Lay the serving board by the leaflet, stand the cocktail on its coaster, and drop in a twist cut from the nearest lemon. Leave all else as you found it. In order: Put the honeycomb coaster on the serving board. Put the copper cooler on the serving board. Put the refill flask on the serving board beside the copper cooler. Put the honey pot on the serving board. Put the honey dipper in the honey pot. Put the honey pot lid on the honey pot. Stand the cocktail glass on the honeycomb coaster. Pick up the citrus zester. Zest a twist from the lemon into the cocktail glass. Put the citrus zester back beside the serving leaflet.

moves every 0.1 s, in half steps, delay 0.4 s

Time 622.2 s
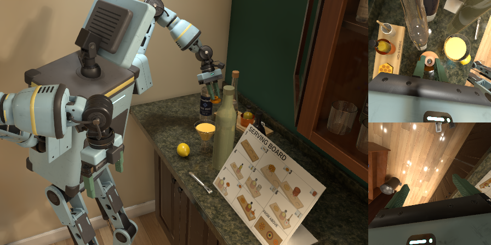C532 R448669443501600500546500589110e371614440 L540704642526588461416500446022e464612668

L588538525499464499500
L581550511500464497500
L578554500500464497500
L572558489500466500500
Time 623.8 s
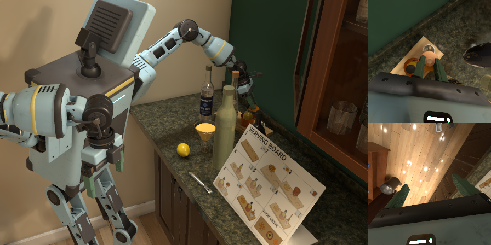C532 R448669443501600500546500589110e371614440 L588724651544588481460500408022e502631655

L515508495
L507512498
L503514500
L500512500
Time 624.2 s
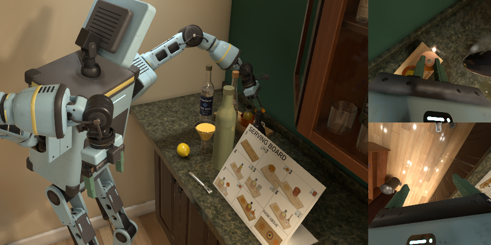C532 R448669443501600500546500589110e371614440 L596726648543588481460500408022e507636652

L500510500
L500510500
L500512500
L499518499
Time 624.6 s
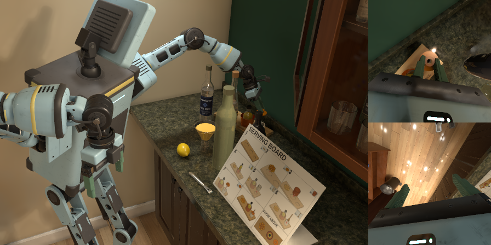C532 R448669443501600500546500589110e371614440 L597729648544588481460500408022e508639652

L497524500
L497532500
L499538501
L499536501
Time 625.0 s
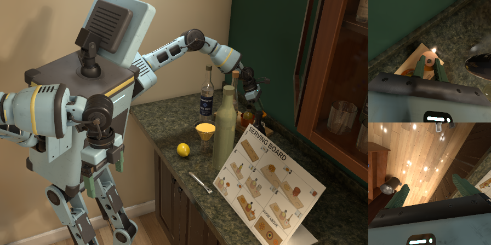C532 R448669443501600500546500589110e371614440 L596731648544588481460500408022e509640652

L497530500
L499522499
L500516500
L500512500
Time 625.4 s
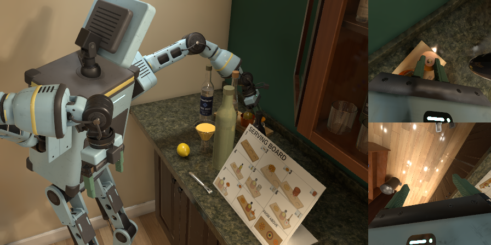C532 R448669443501600500546500589110e371614440 L596739648544588481460500408022e510645653

L500512500500498500500
hold
L499512501
hold
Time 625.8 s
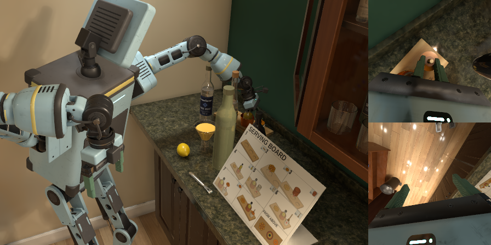C532 R448669443501600500546500589110e371613440 L596742648544588481460500408022e511648653

hold
L501506501
L503502503
hold
hold
